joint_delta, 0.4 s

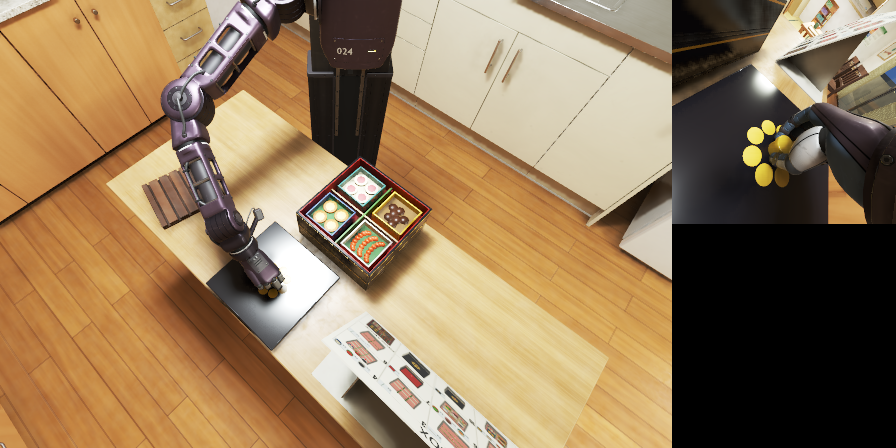R joints 60 46 -87 68 100 -32 -37, 560 -213 31, 0 0 -100, 70 72 0, 15, tips 13 26 104, 20 54 105, 5 54 105, -8 34 53, -17 33 48. Torso joints 730. Base. Camera 851 -73 879, -46 2 -89, 2 100 2

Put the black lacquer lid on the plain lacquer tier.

R594554467602467455601485t501514496i499492498m500492497r500500498l500500498 B500500500
